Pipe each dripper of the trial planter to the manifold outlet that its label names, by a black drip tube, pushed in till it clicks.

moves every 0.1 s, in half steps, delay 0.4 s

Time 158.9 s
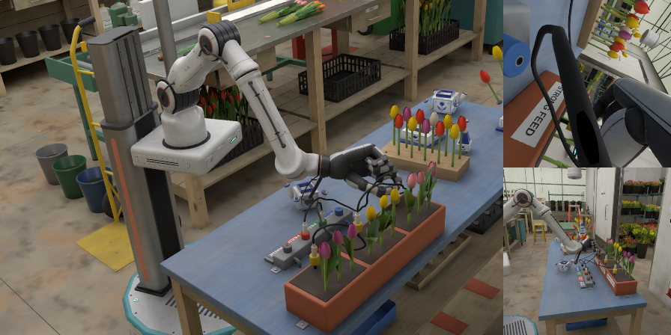C528 R576710597569522431571496570000t522554655i526579658m509564589r486561579l468560572e466615669

R496516500
hold
hold
R496504500
R498492501
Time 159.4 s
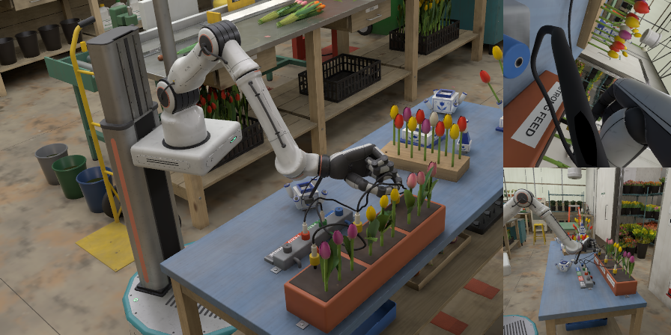C528 R576710597569522431571496570000t521554655i526579658m509564589r486561579l468560572e466615670

R498490501
hold
hold
Rt506527484i506475482m500499502r500500501l501499501
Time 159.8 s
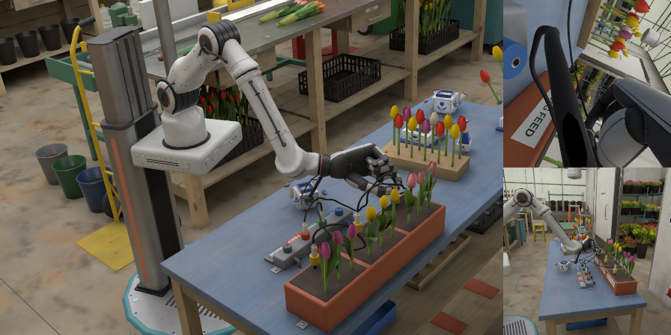C528 R577710597569523431571496570000t522554655i526579658m509564589r486561579l468560572e465615670

Rt504513492i503488491m500497505r500497504l501500504
Rt502496498i500505497m500500509r500499507l501498506
Rt501490499i498511499m500499509r500498508l501497507
Rt500489501i497512500m500500509l500498505
R498502504500500500500t500492501i499507501m500501505
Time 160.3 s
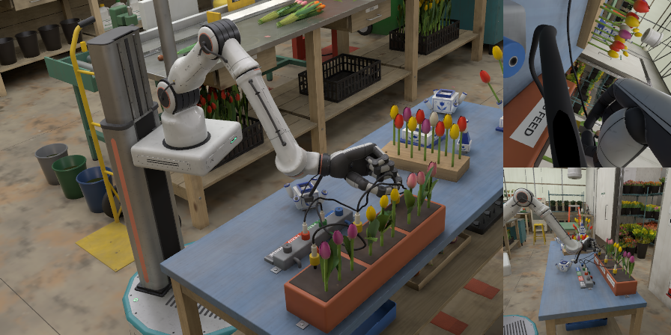C528 R577710597569523431571496570000t523554655i526578658m509563590r486561580l469559572e465614670

Ri500501500m500500503r500500503l501500502
Rt500498500m500500503l501500502
R494498506t500499500r500500503l501500502
R488494512r500500502l500500502
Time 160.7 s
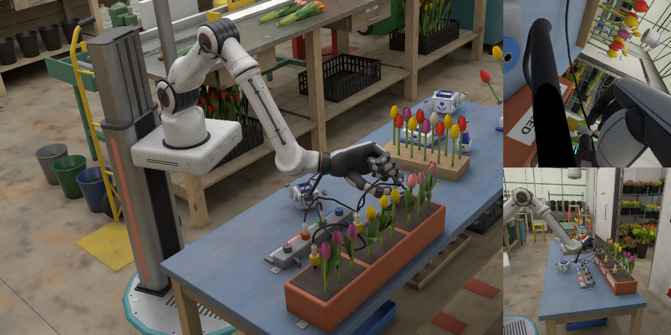C528 R577709597569523431571496570011t524544655i525590656m509562602r486558589l469556580e465614671

R479490519t500501500r500499502
R471486526l501499501
R466480534t500501500l501499501
R460470539t500501500
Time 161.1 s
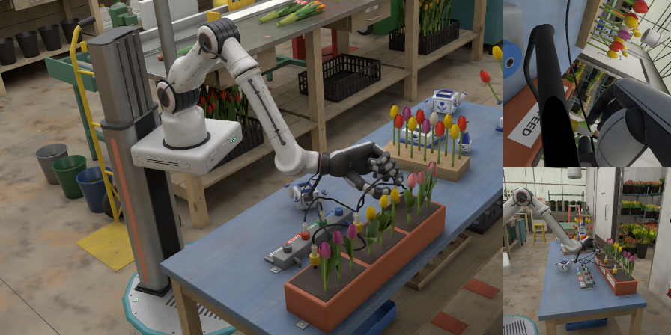C528 R576709598569523431571496570014t524541655i525590656m509562605r486558592l469556583e465614671

R461452544
R468434551
R479428556
R490430554
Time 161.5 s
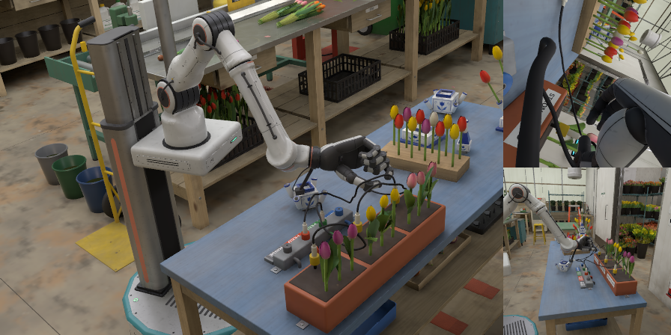C528 R570706604569522431571496570012t524543654i525590656m509562605r486557594l470555584e462608674

R496448541
R499472522
R500494504
hold
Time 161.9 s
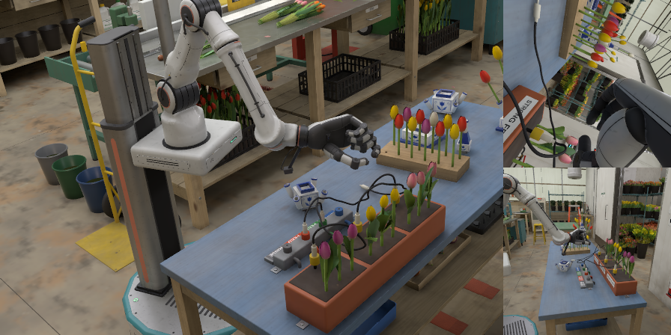C528 R564692616569522431571496570012t525543655i525590656m509562605r486557594l470555585e453597685

hold
hold
hold
R497496499
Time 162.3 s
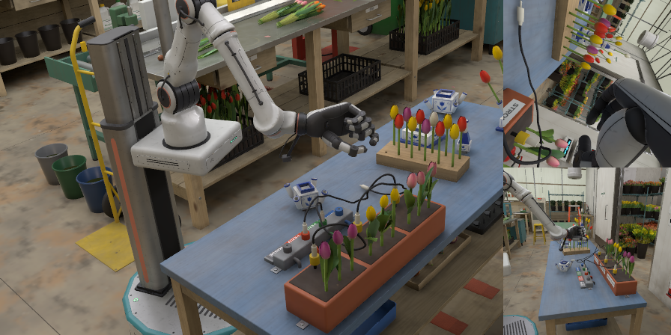C528 R564687619569523431571496570012t524543654i525590656m509562605r486557594l470555585e450593691

hold
hold
hold
hold
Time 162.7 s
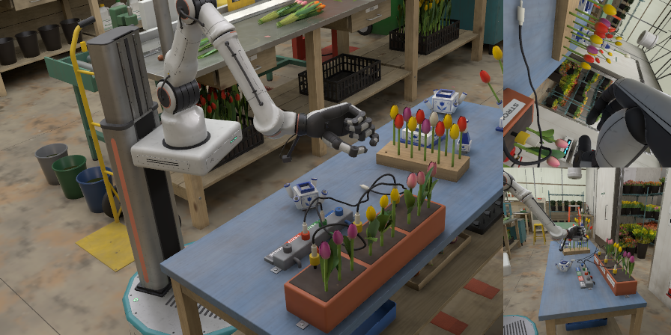C528 R564687619569523431571496570012t524543655i525590656m509562605r486557594l470555585e450593691

R504502502501504502500
R507506505503510505500
R513510506504514511500
R515514510506518515500
R516518511508522518500
R515518514509524520500
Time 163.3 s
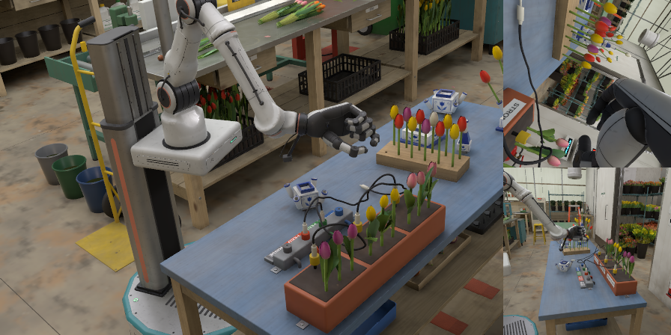C528 R564688619567524430573496568012t524543655i525590656m509562605r486557594l470555585e450593691

R514516515511522519500
R513516518512522521500
R509514520514520520500
R508512521517518520500
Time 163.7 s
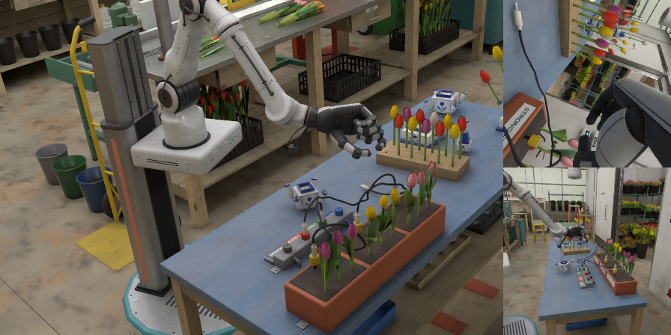C528 R567692620553535423582502557012t524543655i525590656m509562605r486557594l470555585e451591696

R505512520517516520500
R506512522518516519500
R504514523521514520500
R503512521523512519500
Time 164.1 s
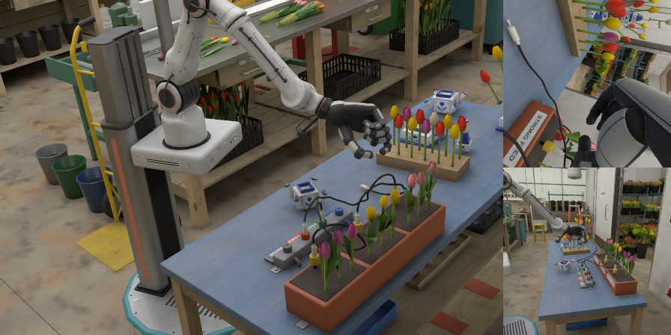C528 R569697624534549420589510544012t524543655i525590656m509562605r486557594l470555585e453591701

R501510522526510520500
R500510528529508518500
R501512530532506516500
R500514528534504515500
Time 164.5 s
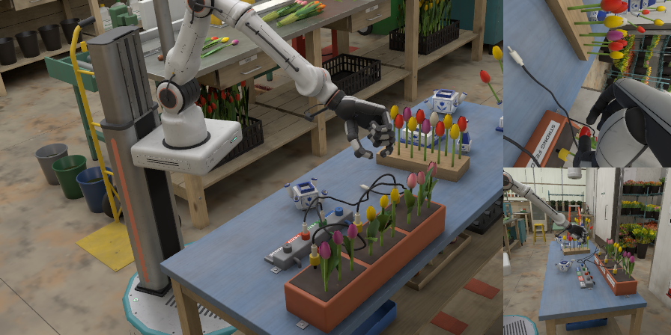C528 R570701628516564425591519536012t524543655i525590656m509562605r486557594l470555585e456591703

R498512524535500512500
R496514525537500511500
R495516524538498510500
R495520524542496508500
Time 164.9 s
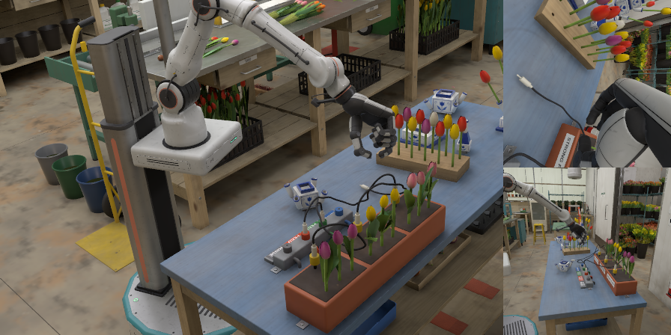C528 R570705635503580441591523535012t524543655i525590656m509562605r486557594l470555585e460593702

R495526524545496506500
R494534525549494504500
R492552526549492501500
R491572524550492498500
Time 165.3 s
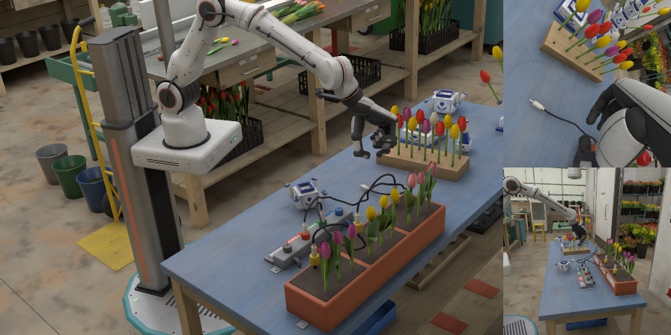C528 R569709642496594465588520543012t524543655i525590656m509562605r486557594l470555585e464597697

R492590518538496498500
R494596510525498499500
R496580505
R496556498
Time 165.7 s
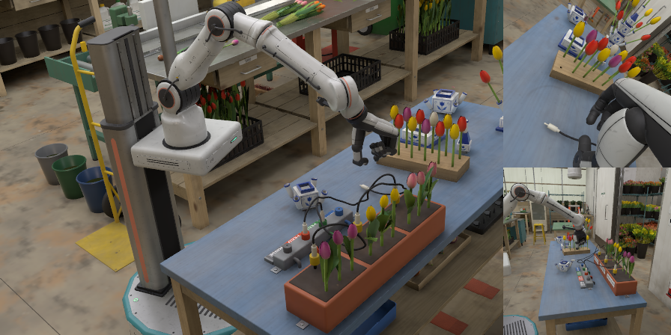C528 R568719650495600499585505552012t524543655i525590656m509562605r486557594l470555585e470606687

R496526498
hold
hold
hold
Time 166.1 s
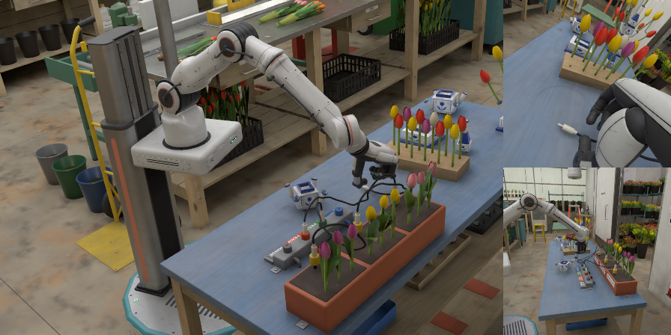C528 R568737653495599515584496554012t524543655i525590656m509562605r486557594l470555585e478620677

R496512521497496499500
R493524539497494499500
R493528536
R495526519499498498500
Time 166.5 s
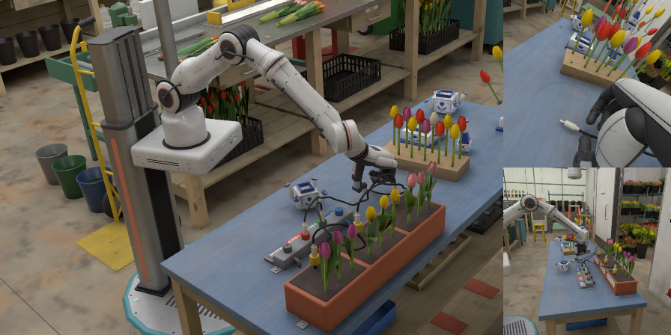C528 R568739653496599515584496554012t524543655i525590656m509562605r486557594l470555585e478621676

R497522506
R499516503
R498508501
hold
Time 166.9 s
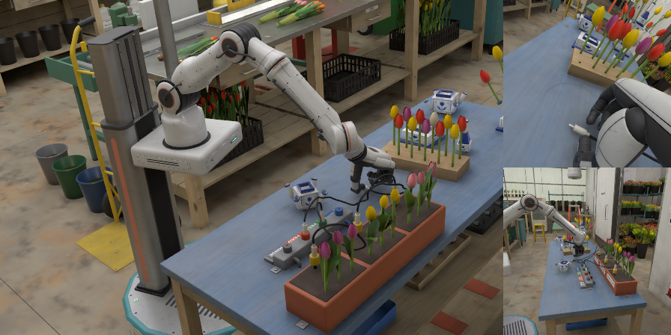C528 R567744658496599513583496556012t524543655i525590656m509562605r486557594l470555585e479621678

hold
R498502501t500501501i500498500
R498500501t500504501i500495500
hold
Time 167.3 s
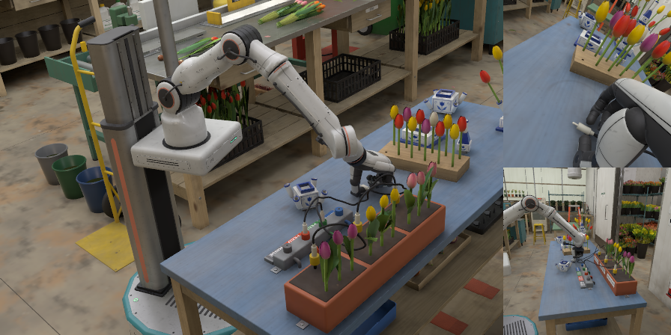C528 R567747659496599513582496557012t525544654i525590656m509562605r486557594l470555585e480622678

Ri501495500
Rt500502500i501495500
Rt500502500i501495500
Rt500503500i500495500
Rt500503500i500495500
Rt500499500i500499499
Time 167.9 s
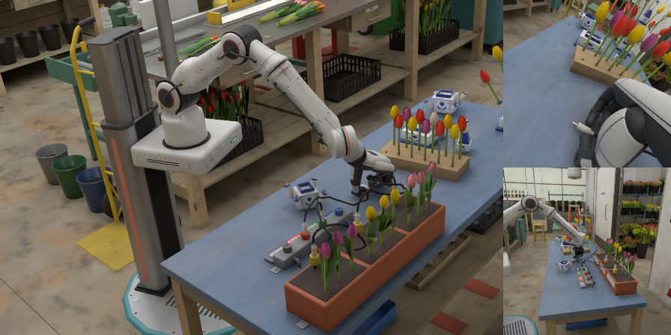C528 R567747659496599513582496557006t525547654i525585657m509562605r486557594l470555585e480622678

R498500501t501509496i502490494m500500498r500500498l500500498
R498492501t502520490i504481488m500499495r500500496l501500496
R498480501t504527485i506476483r500500496l501501496
R498468501t504526486i505477484m500500495r500500496l501501496
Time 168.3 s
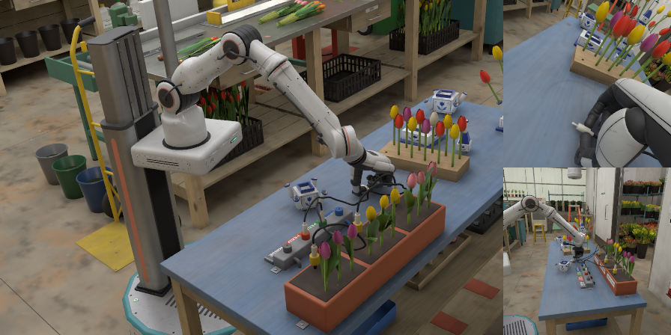C528 R567747659496599513582496557001t525549654i526580657m509562605r486557594l470555585e480622678

R498462501t504526486i505475484m500500495r500500496l501501496
R498474501m500500496r500501496
R498490501m500500496r500501496l500501497
Ri505475484m500500496r499501496l500501497
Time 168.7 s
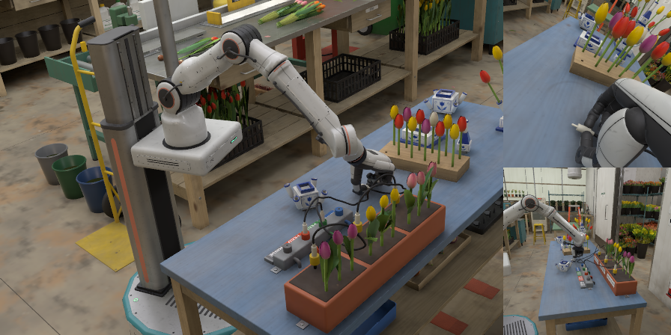C528 R567745659496599513582496557000t524551653i526578655m509561601r486557590l470556581e480621678

Rt505526486m500500496r499501496l500501497
R498494501m500501496l500501497
R498476501r500502498
R498452501m500502498r500502498l500501499
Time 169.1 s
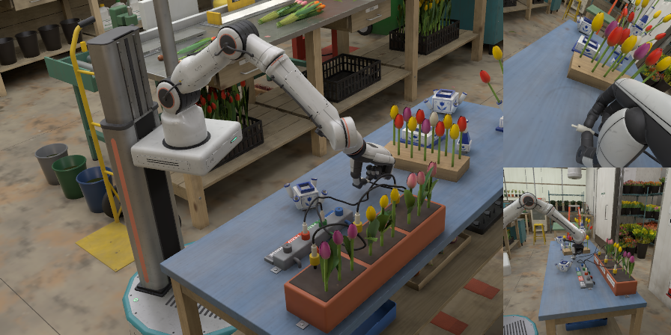C528 R567740659496599513582496557000t523552653i527578656m509562595r486557585l470557576e478619679

R492424498499502505500
R485402495497504511500r499502499
R478390494494506517500
R473394493490506522500
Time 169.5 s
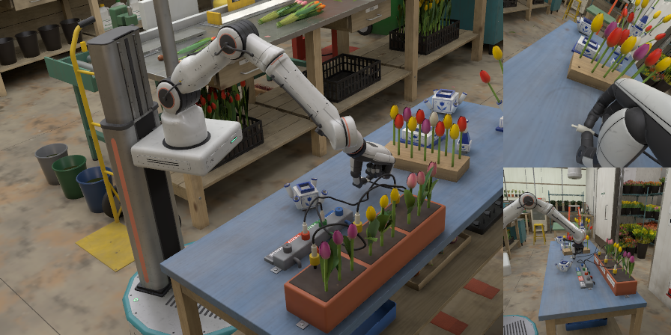C528 R567738659496599513582496557000t523552653i526578656m510563590r486559581l469559573e478618680

R467402491487510526500
R463410489486512527500
R462418490484514528500
R463424489481516527500
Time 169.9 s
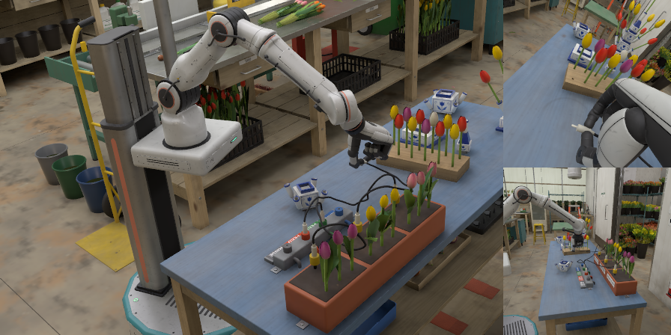C528 R564719658490599511584503554000t523552653i526578656m510564589r485561580l469559572e472609685

R463426489479520528500
R461430488477520528500
R461432488474522527500
R461434488473524525500
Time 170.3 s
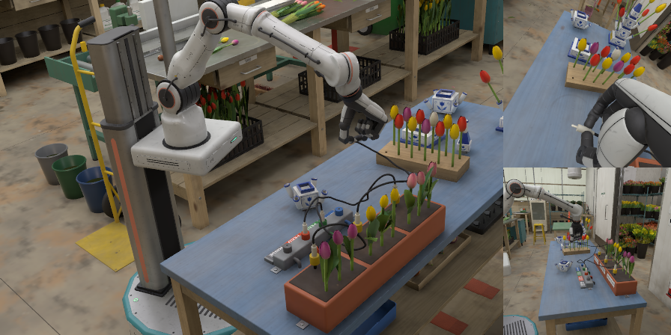C528 R555700656472596502586524545000t523552653i526578656m510564589r485561580l469559572e466601691

R462440490475524524500
R463446489472524523500
R465448488469526523500
R467450487470526520500
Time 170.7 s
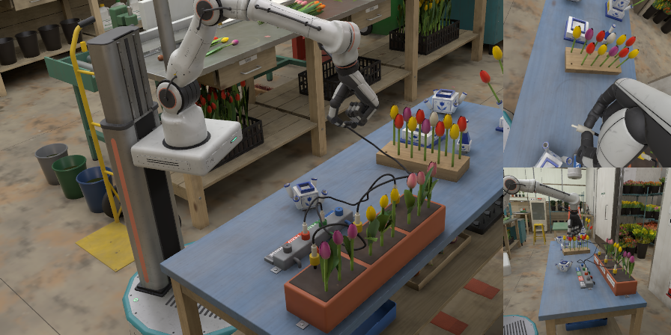C528 R546684652454589493585546525000t523552653i526578656m510564589r485561580l469559572e462596698

R469458483469526518500
R471464482467528519500t506526486
R476470482464528518500
R480474477462526518500
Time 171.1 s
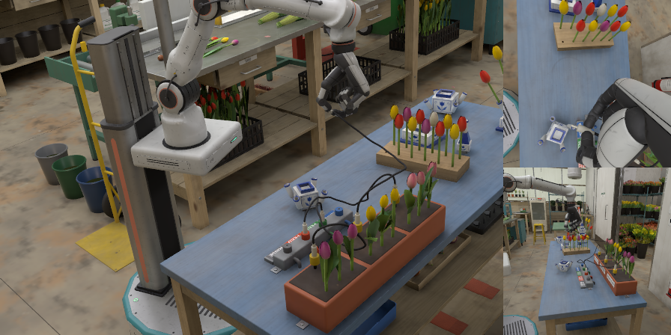C528 R538672650439578487579561498000t523552653i526578656m510564589r485561580l469559572e460593702

R486486471462526515500
R491498466460526514500
R498512462458526515500
R502522460457524514500
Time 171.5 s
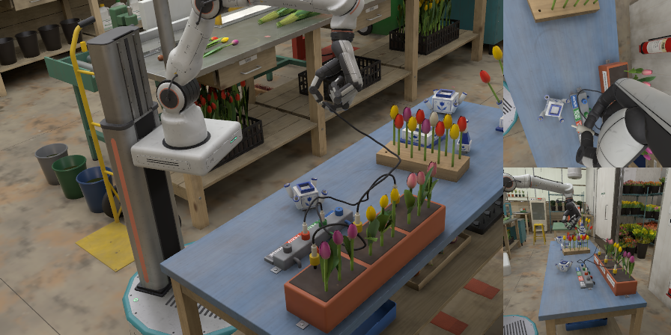C528 R531663646427566484567566467000t524552653i526578656m510564589r485561580l469559572e461593705

R507532457456522512500
R510540454453520511500
R513550451452518509500
R514560448449516509500
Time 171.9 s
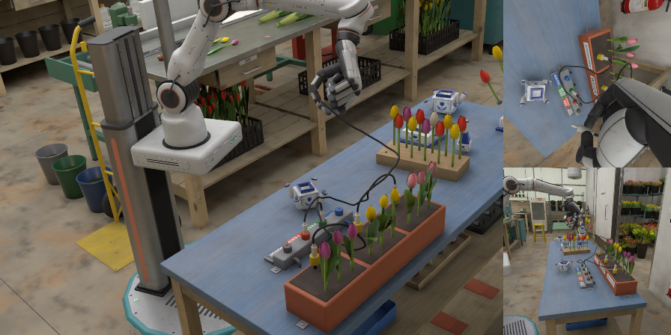C528 R529662639417554483551558437000t524552653i526578656m510564589r485561580l469559572e468597705

R514570448448514507500
R515582450449512504500
R512596453453508502500
R511604459459504501500
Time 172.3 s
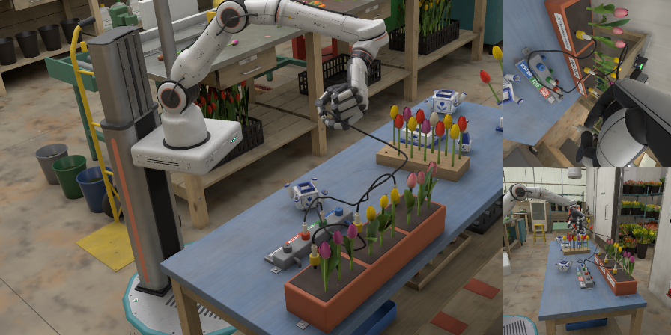C528 R531669629411542481535536414000t524552653i526578656m510564589r485561580l469559572e479607702

R506608471470502501500
R502604483481500499500
R498582492
R497554499
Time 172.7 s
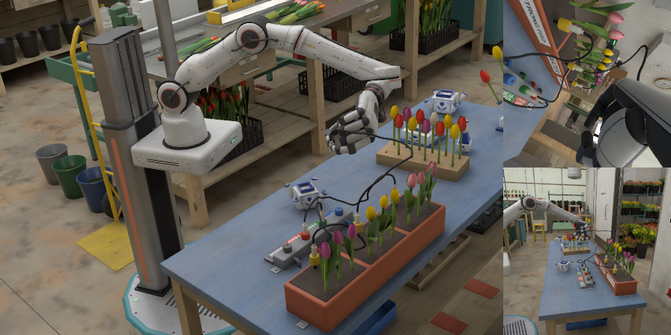C528 R534686618408531477525503403000t524552653i526578656m510564589r485561580l469559572e492624698

R497528502
Rt505527486i506474483
R497498499
hold
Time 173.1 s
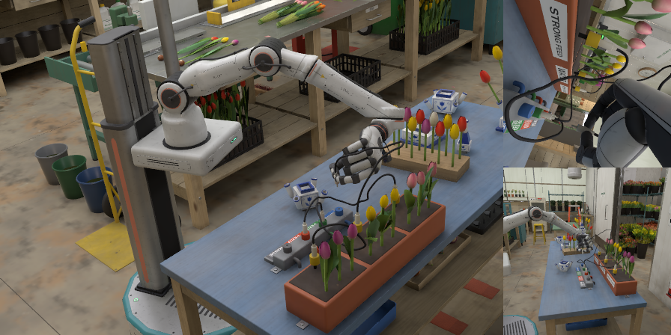C528 R535707613407527474523488404000t524552653i526578656m510564589r485561580l469559572e499640695

hold
hold
hold
hold
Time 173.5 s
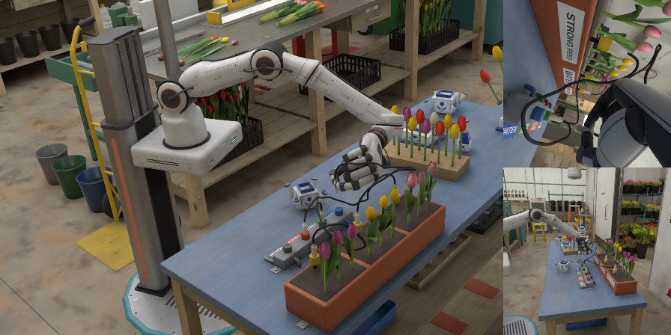C528 R535711613408527473524488404000t523552653i526578656m510564589r485561580l469559572e500642694

R498504501
R504534502499500505500
R506562503495500512500
R504560502497500511500
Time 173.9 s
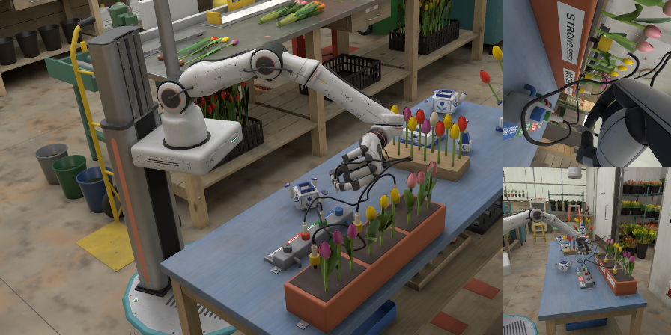C528 R535711613408528473524488404000t523552653i526578656m510564589r485561580l469559572e500642694

R501532502
R498516501
R497516502
R498512501
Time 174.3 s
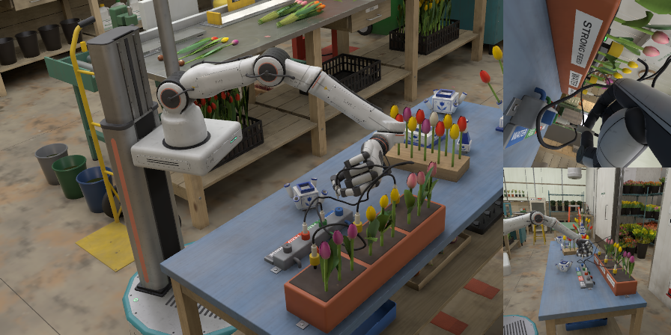C528 R536717614407524473524488404000t523552653i526578656m510564589r485561580l469559572e502650694

R500508500
R497506499
R497506499
hold
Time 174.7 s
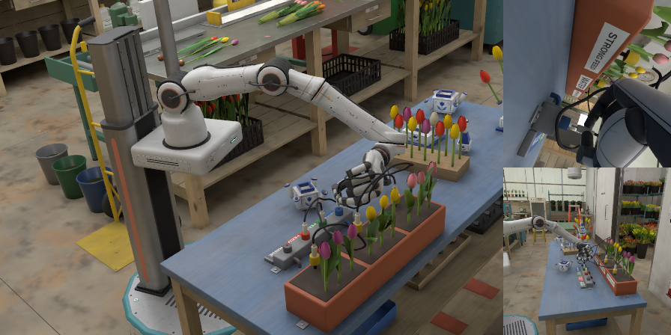C528 R536723614406522473524488404000t523552653i526578656m510564589r485561580l469559572e503655694

hold
hold
R497506502501500497500
R495512503501500495500
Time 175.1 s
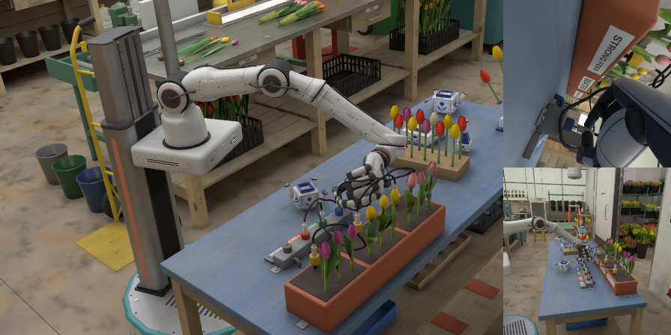C528 R536725614406522473525488404000t523552653i526578656m510564589r485561580l469559572e503657694

R496516505501500495500
R494518506503502494500
R493522509503502494500
R493524509503500494500
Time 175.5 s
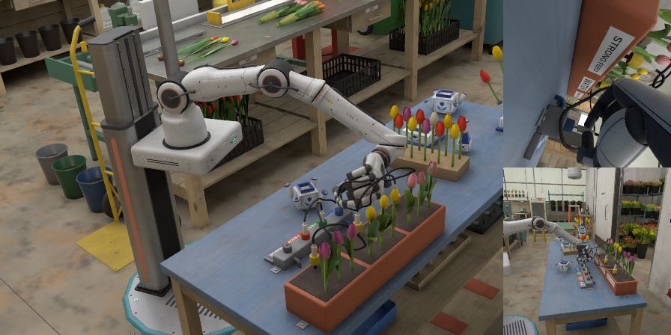C528 R536725614406523473525488404000t522552653i526578656m510564589r485561580l469559572e503657694

R493522509502500496500
R493524509
R491524508503502501500t509527485i506472482
R491520508
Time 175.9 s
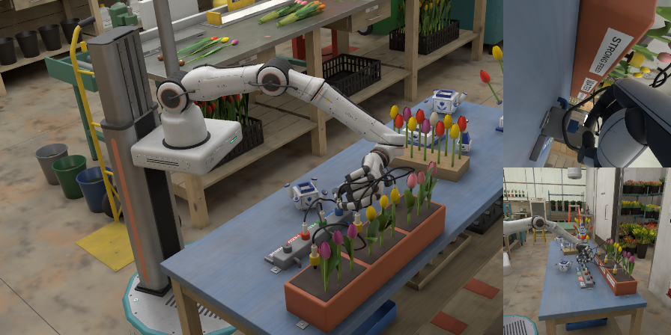C528 R536728614408528474523487404000t522553653i526578657m510564589r485561580l469559572e503655694

R491514505
R491510501
R491508501
hold
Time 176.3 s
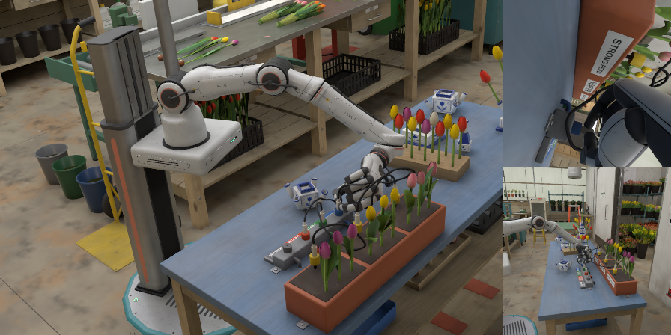C528 R537729614409531473523487404000t518554653i526578656m510564589r485561580l469559572e503655694

R492508502501500502500
hold
hold
R497502502
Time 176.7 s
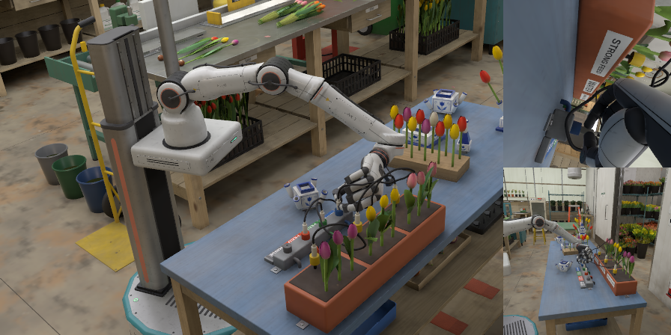C528 R537729614409531474523487404000t518554653i526578657m510564589r485561580l469559572e503654694

R498494501
R498494501
hold
hold
